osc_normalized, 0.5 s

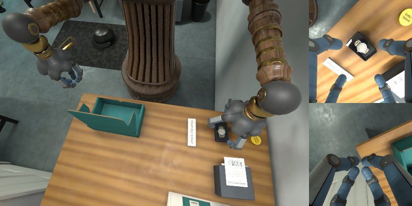R 586 -220 938, 1 0 -100, 94 34 1, 15, tips 0 -17 179, 17 0 179, 0 17 179, -17 0 179. L 683 484 909, -1 0 -100, -9 100 0, 106, tips 0 63 179, 63 0 178, 0 -63 179, -62 0 179. Base. Camera 881 234 1531, -38 -10 -92, -17 98 -4

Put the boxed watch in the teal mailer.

[0.000, 0.000, 0.000, 0.000, 0.000, 0.000, 0.85, 0.000, 0.000, 0.000, 0.000, 0.000, 0.000, 0.000, 0.000, 0.000, 0.000, 0.000, 0.000, 0.008, 0.001, -0.427, 0.002, -0.010, 0.023, -0.09, 0.000, 0.000, 0.000, 0.000, 0.000, 0.000, 0.000, 0.000, 0.000, 0.000, 0.000, 0.000, 0.000, 0.000, 0.000]
